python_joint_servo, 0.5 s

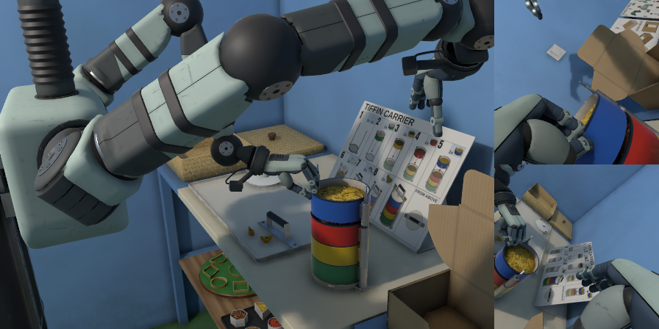R joints 133 34 39 55 20 -73 -91, 598 -246 420, 6 16 -99, 31 94 17, 81, tips 13 -10 103, 18 89 104, 3 90 105, -11 90 102. L joints 131 -8 16 123 -18 59 -30, 514 -6 205, 50 -23 -84, -71 45 -54, 0, tips 14 -34 103, 17 -44 105, 5 -42 105, -10 -46 101. Torso joints 777. Base. Camera 82 -872 654, 30 88 -36, 94 -34 -6
right.servo_j([2.319, 0.589, 0.681, 0.966, 0.352, -1.268, -1.597])
right.gripper.move(0.081)
right.move_thumb(0.013, -0.010, 0.103)
right.move_index(0.018, 0.089, 0.104)
right.move_middle(0.003, 0.090, 0.105)
right.move_ring(-0.011, 0.090, 0.102)
left.servo_j([2.292, -0.139, 0.281, 2.139, -0.310, 1.026, -0.523])
left.gripper.move(0.000)
left.move_thumb(0.014, -0.034, 0.103)
left.move_index(0.017, -0.044, 0.105)
left.move_middle(0.005, -0.042, 0.105)
left.move_ring(-0.010, -0.046, 0.101)
torso.move(0.777)
base.move(0.000, 0.000, 0.000)

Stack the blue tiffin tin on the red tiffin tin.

right.servo_j([2.319, 0.589, 0.681, 0.965, 0.352, -1.269, -1.597])
left.servo_j([2.265, -0.151, 0.263, 2.130, -0.348, 1.049, -0.550])
left.move_thumb(0.014, -0.067, 0.082)
left.move_index(0.016, -0.019, 0.090)
left.move_middle(0.005, -0.029, 0.097)
left.move_ring(-0.010, -0.041, 0.099)
